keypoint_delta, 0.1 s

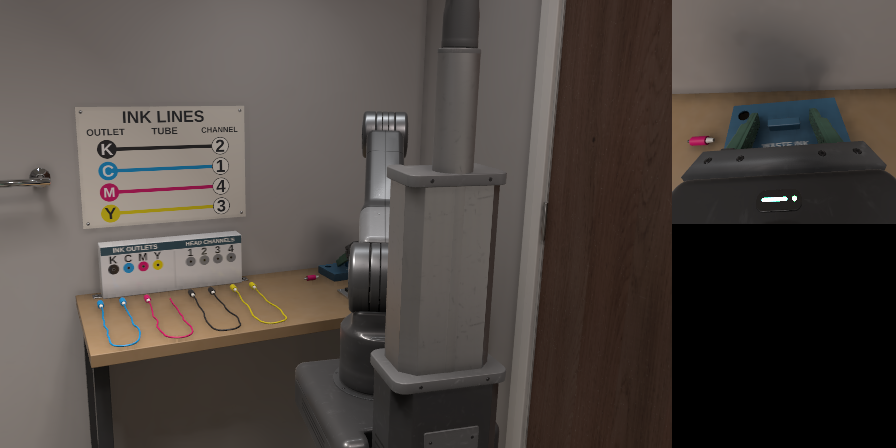R 56 532 1842, -42 53 74, 87 0 49, 72. Base. Camera 569, 0 23 97, 100 -2 0

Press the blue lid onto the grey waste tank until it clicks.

R500500500535500520465500480 B500500500
